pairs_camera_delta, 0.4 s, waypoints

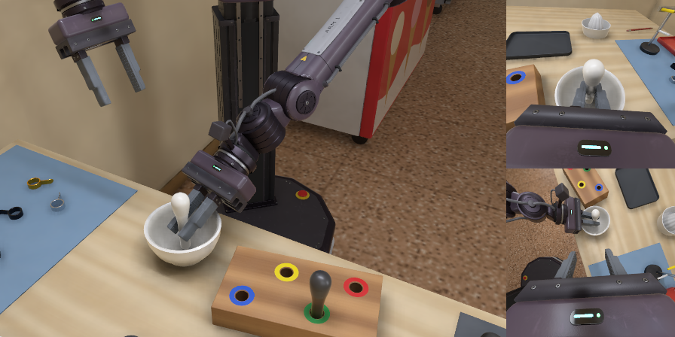R -204 -120 778, 37 90 23, -66 43 -61, 54. L -112 94 789, -59 77 -22, -73 -41 54, 15. Camera 605, 0 -80 -61

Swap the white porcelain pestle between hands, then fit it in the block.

R: position x=+6 y=+8 z=-2 rotation rx=-3.0 ry=+0.6 rz=-4.6 | L: position x=-7 y=-55 z=-29 rotation rx=+0.0 ry=+1.7 rz=+1.3 grip=-15
